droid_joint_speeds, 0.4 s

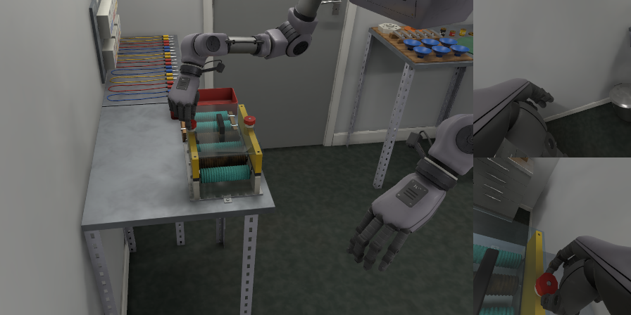R joints -3 22 106 46 -72 -40, 434 -304 175, 0 0 -100, 71 70 0, 14, tips 12 25 124, 22 66 125, 5 44 69, -11 40 61, -27 38 55. L joints -39 63 133 17 -50 51, 355 387 285, 0 0 -100, -100 0 0, 96, tips 15 12 123, 26 -105 124, 5 -106 125, -16 -106 122, -40 -102 103. Torso joints 717. Base. Camera 840 729 836, -39 -71 -58, -88 47 2

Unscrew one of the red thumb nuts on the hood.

[0.05, 0.02, -0.04, 0.11, -0.08, -0.16, 1.00, 0.000, 0.000, 0.000, 0.000, 0.000, 0.000, 0.000, 0.000, -0.009, 0.000, 0.003, -0.009, 0.000, 0.003, -0.006, 0.00, 0.00, 0.00, 0.00, 0.00, 0.00, 0.00, 0.000, 0.000, 0.000, 0.000, 0.000, 0.000, 0.000, 0.000, 0.000, 0.000, 0.000, 0.000, 0.000, 0.000, 0.000, 0.000, 0.000, 0.000, 0.000]
